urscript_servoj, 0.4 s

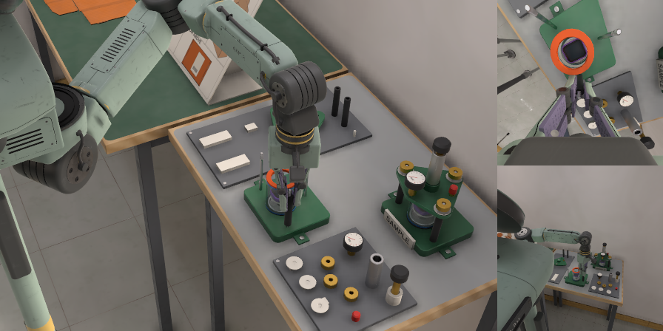R joints -31 111 78 117 -114 -91 -149, 573 -215 92, 0 0 -100, 88 -48 0, 11. Torso joints 590. Base. Camera 64 -927 1005, 37 62 -69, 86 -50 1
servoj([-0.5450, 1.9413, 1.3555, 2.0376, -1.9946, -1.5857, -2.6020])
rq_move(231)
set_torso([0.590])
set_base([0.000, 0.000, 0.0000])

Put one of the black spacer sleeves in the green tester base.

servoj([-0.5421, 1.9307, 1.3703, 2.0427, -1.9794, -1.5760, -2.6049])
rq_move(236)
